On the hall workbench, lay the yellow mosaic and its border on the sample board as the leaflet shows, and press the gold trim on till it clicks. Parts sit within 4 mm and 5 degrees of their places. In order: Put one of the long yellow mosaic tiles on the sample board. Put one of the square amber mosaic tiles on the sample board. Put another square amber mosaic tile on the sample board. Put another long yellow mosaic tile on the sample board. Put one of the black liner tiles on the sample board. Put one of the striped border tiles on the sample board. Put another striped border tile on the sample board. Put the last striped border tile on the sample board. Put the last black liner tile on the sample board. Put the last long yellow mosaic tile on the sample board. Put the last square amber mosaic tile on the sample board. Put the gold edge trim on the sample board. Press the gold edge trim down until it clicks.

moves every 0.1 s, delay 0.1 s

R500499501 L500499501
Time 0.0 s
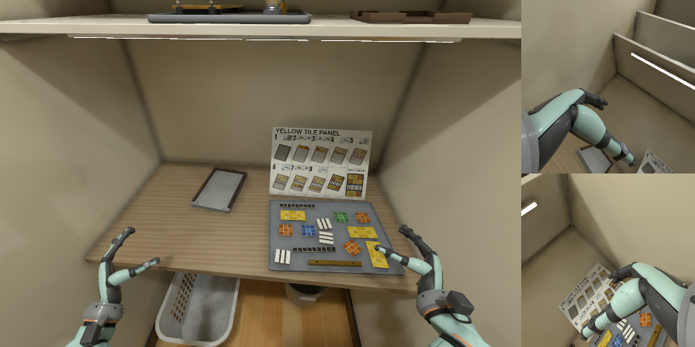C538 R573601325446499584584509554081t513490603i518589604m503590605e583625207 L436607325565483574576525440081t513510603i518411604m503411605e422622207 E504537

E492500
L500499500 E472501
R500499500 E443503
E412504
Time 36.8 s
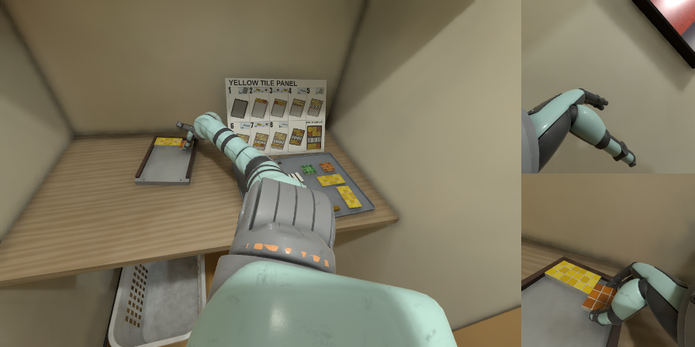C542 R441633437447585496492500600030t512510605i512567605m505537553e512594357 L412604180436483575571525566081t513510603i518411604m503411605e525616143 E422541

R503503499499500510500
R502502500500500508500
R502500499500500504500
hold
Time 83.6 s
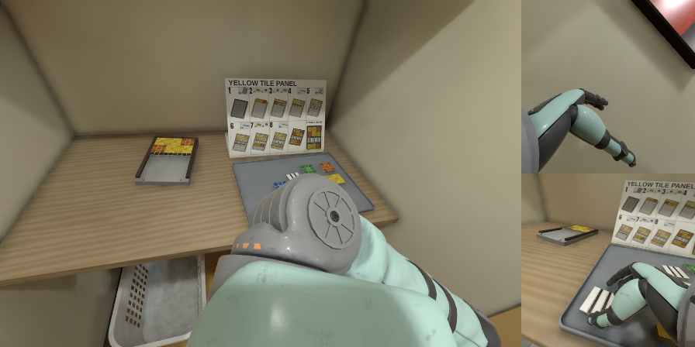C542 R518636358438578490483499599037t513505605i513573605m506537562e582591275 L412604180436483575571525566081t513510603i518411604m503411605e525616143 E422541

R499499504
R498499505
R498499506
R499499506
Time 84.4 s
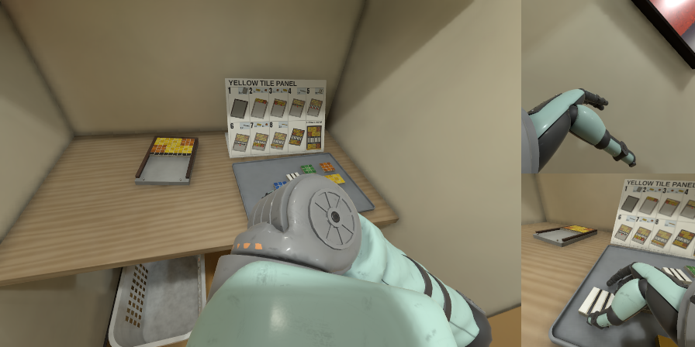C542 R518636361438578490483499599037t513505605i513573605m506537562e582592279 L412604180436483575571525566081t513510603i518411604m503411605e525616143 E422541

R501490499
R506489496
R510490492
R511492491
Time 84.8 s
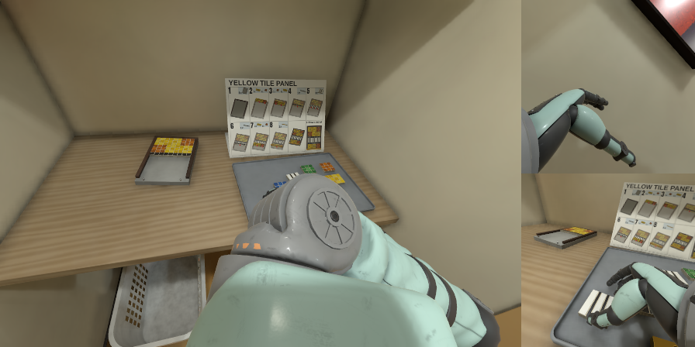C542 R519633361438578490483499599037t513505605i513573605m506537562e584589278 L412604180436483575571525566081t513510603i518411604m503411605e525616143 E422541

R511494492
R508495494
R505496496
R502498498
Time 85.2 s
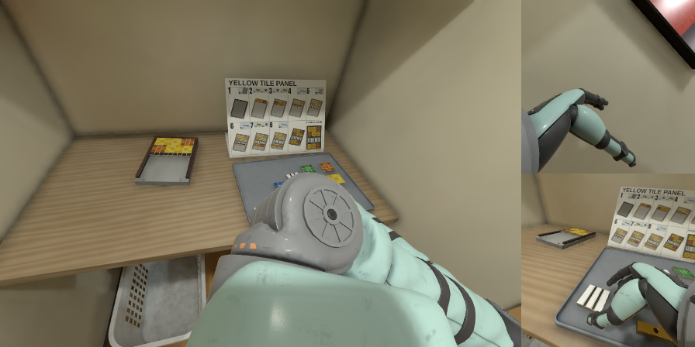C542 R524630358438578490483499599037t513505605i513573605m506537562e585584273 L412604180436483575570525566081t513510603i518411604m503411605e525616143 E422541

hold
hold
R492504503499500500500t500498500i500502500
R485509506e496513512
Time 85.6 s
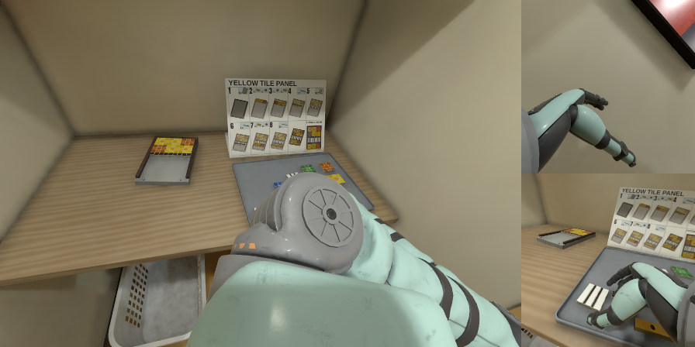C542 R525630357438578490483499599037t513505605i513573605m506537562e585584272 L412604180436483575570525566081t513510603i518411604m503411605e525616143 E422541

R484511507499499500500e494517511
R487512506
R493512503
R497509500500500499500
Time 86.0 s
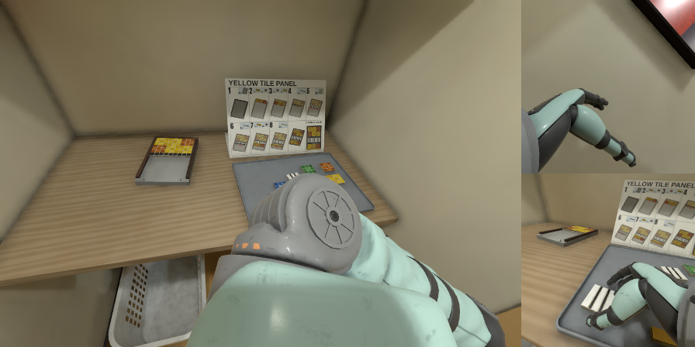C542 R519635359438578488482501598040t513503605i513575605m506537562e583590277 L412605180436483575571525566081t513510603i518411604m503411605e525616143 E422541

R499504499
hold
hold
hold
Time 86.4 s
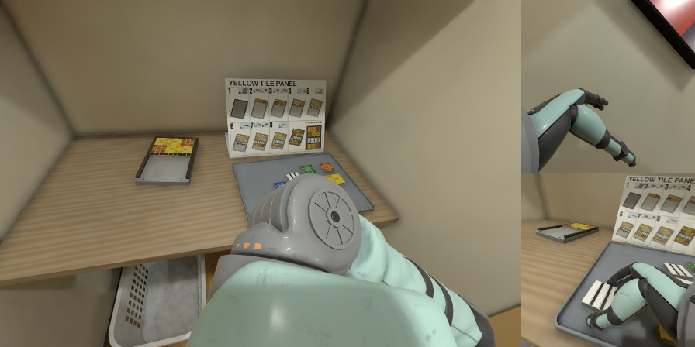C542 R519638359439578488482501598040t513503605i513575605m506537562e582592277 L412605180436483575571525566081t513510603i518411604m503411605e525616143 E422541

Rt500505500i500494500
Rt500510500
Rt500505500i500494500
Rt500503500i500495500
Rt500502500i500499500
Ri500496500
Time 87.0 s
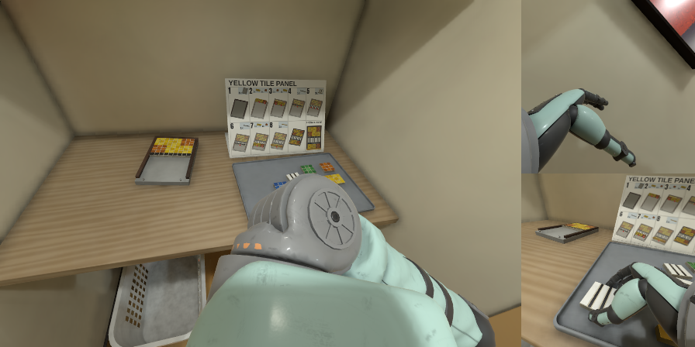C542 R519638359439578488482501598031t513509605i513570605m506537562e582592277 L412605180436483575571525566081t513510603i518411604m503411605e524616143 E422541

Rt500507500i501491500m500500498
Rt500512499i501486499m500500497
R498496501t500513498
R498488501t500515498i500486498m500500497
R490482505t501515498i501486498
R474479512m500500497
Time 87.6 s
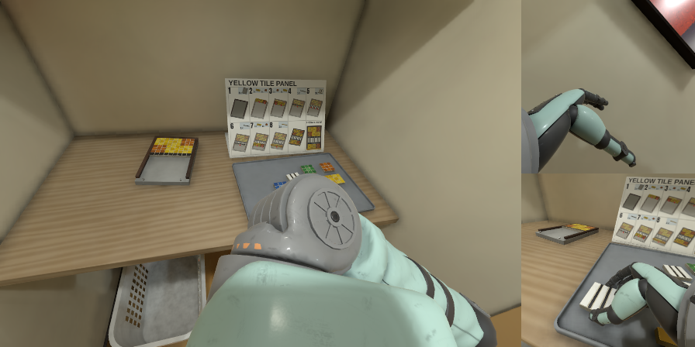C542 R518636359439578488482501598029t513510605i513567605m506537559e583590277 L412604180436483575571525566081t513510603i518411604m503411605e525616143 E422541

R463480517500501500500e493517531
R458484520e486526534
R456487521500502500500m500500498e483526539
R456487520e480523541
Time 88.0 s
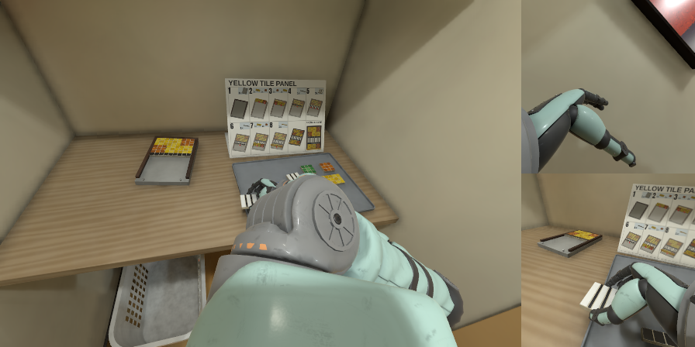C542 R504628366439578488483501599029t513510605i513567605m506537556e580597290 L412604180436483575571525566081t513510603i518411604m503411605e524616143 E422541

R456489520
R456493520501502500500m500501498
R456496520
R455498521500501500500
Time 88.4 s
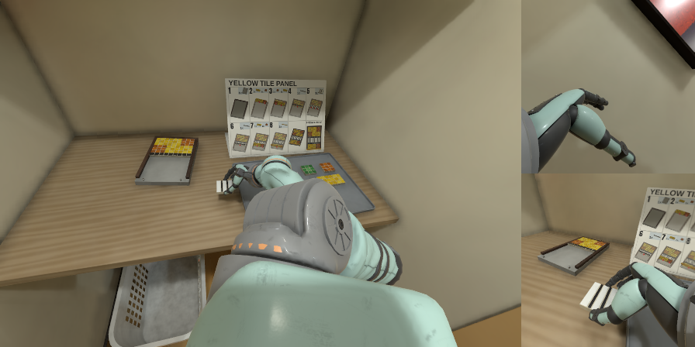C542 R485624376439578490485501599029t513510605i513567605m506537554e570606309 L412605180436483575571525566081t513510603i518411604m503411605e525616143 E422541

R455498521500502500500
R455499520
R455499520500501500500
R456499520500501500500
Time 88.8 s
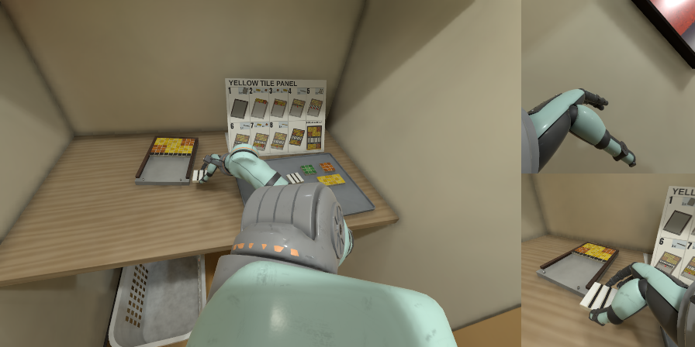C542 R465624385438578491487501599030t513510605i513567605m506538553e553613325 L412605180436483575571525566081t513510603i518411604m503411605e525616143 E422541

R456500519500502500500
R456503519
R456506519501501500500
R457508519501501500500
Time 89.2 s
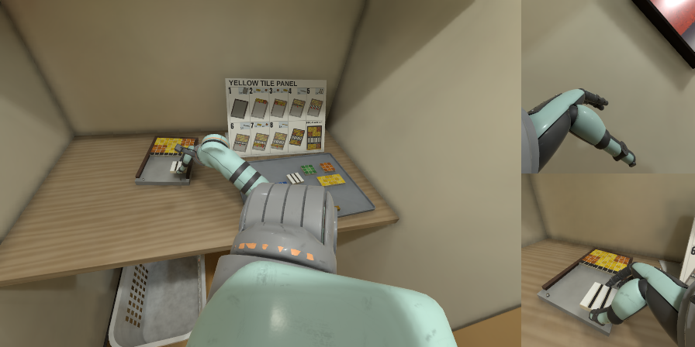C542 R445625395438578492489502599030t513510605i513567605m506538553e534615336 L412605180436483575571525566081t513510603i518411604m503411605e525616143 E422541

R460509518500501500500
R464508516500501500500
R470506512
R479504508501501501500
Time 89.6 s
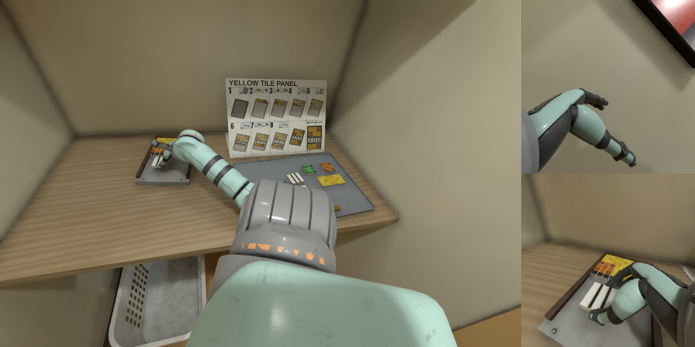C542 R429628403438578493491502600030t513510605i513567605m506538553e516613342 L412605180436483575571525566081t513510603i518411604m503411605e525616143 E422541

R488502505
hold
R500499498500500500500
R501499498
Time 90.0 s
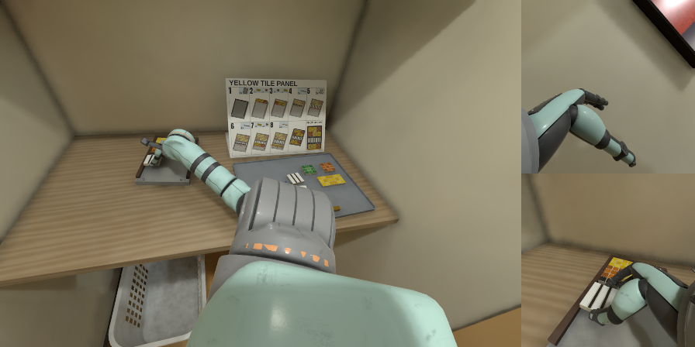C542 R421630407437578494492501600030t513510605i513567605m506538553e509612343 L412605180436483575571525566081t513510603i518411604m503411605e525615143 E422541

hold
hold
R501498499
R502497498
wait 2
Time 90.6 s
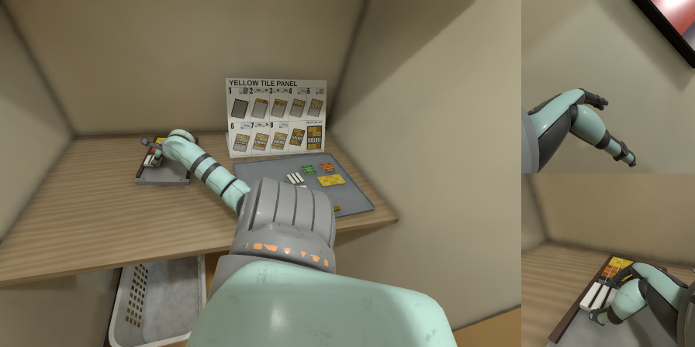C542 R421630406438578494492501600030t513510605i513567605m506538553e509612342 L412605180436483575571525566081t513510603i518411604m503411605e525615143 E422541

Rt503515498
hold
R501499499
R501501500
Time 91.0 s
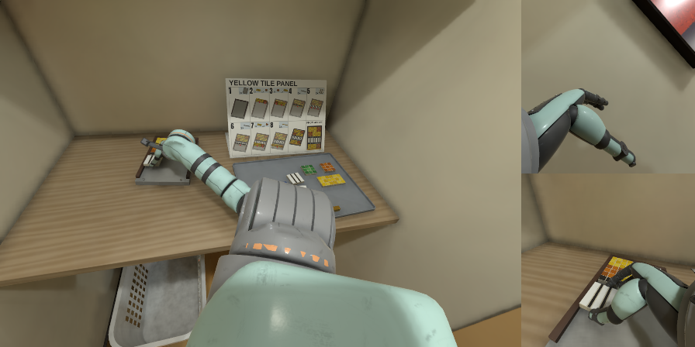C542 R421630406438578494492501600030t514510605i513567605m506538553e509612342 L412605180436483575571525566081t513510603i518411604m503411605e525616143 E422541

R501504501t500514498
R500506501
R499506500
R498503499
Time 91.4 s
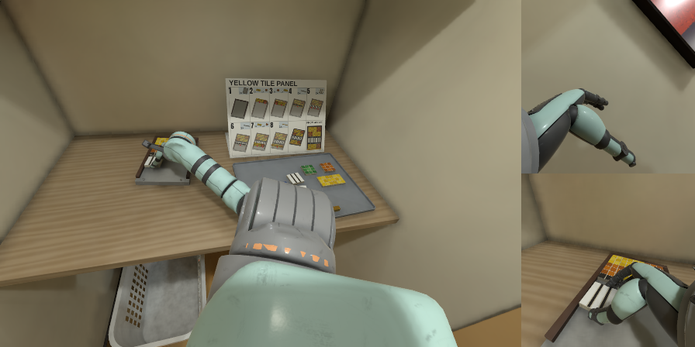C542 R421633407438578494492501600030t514510605i513567605m506538553e509613342 L412605180436483575571525566081t513510603i518411604m503411605e525616143 E422541

R497501499
R497500499
R498499498
hold
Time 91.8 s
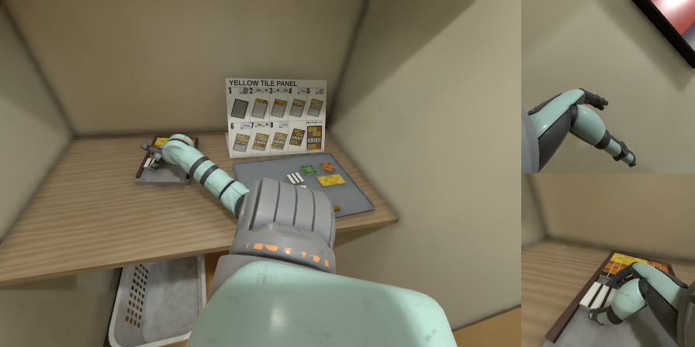C542 R420635407438578494492501600030t514510604i513567605m506538553e508613342 L412605180436483575571525566081t513510603i518411604m503411605e525616143 E422541

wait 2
Rt500507499i500493499
Rt501500500i500499500
Rt500499500i500501500
Rt500499500i500502500
Rt500498500i500502500
Rt500497500i500503500
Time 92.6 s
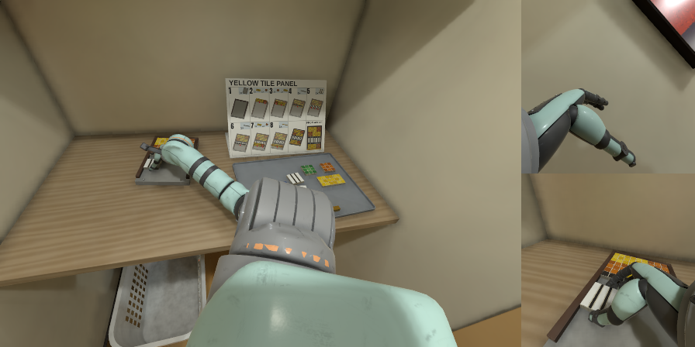C542 R419635406438578494492501600032t513508604i513569605m506538553e508613342 L412605180436483575571525566081t513510603i518411604m503411605e525616143 E422541

Rt500494500i500507500m500499503
Rt500495500i500508500m500500505
Rt500497500m500500505
Ri500504499m500500505
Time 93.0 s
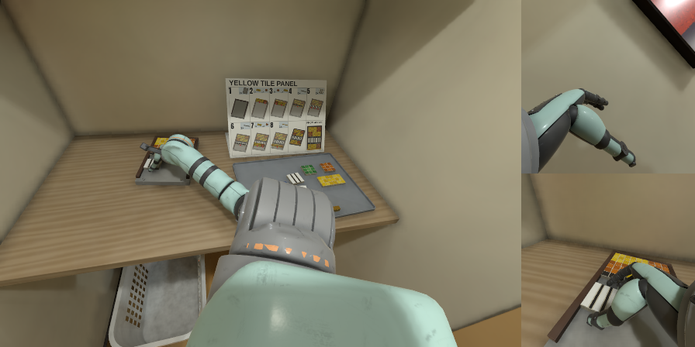C542 R419635406438578494492501600040t512504604i513575606m506537556e508613342 L412605180436483575571525566081t513510603i518411604m503411605e525616143 E422541

R500497500503500501500i500501500m500499504
R500496499507500501500i500498500m500499504
R501495498509500501500
R501494498510500501500
